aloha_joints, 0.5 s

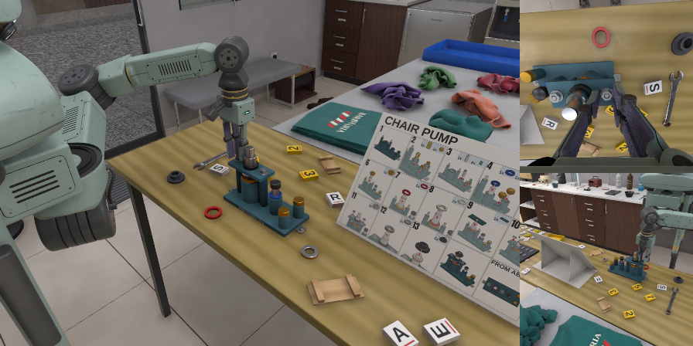R joints -66 105 71 114 68 101 130, 635 38 137, 0 -1 -100, 6 100 -1, 21. Torso joints 579. Base. Camera 107 -588 598, 58 61 -54, 71 -70 -2
[-1.147, 1.831, 1.231, 1.990, 1.185, 1.756, 2.272, 0.18, 0.579, 0.000, 0.000, 0.000]

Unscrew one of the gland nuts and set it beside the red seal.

[-1.154, 1.853, 1.242, 1.991, 1.174, 1.736, 2.386, 0.10, 0.579, 0.000, 0.000, 0.000]
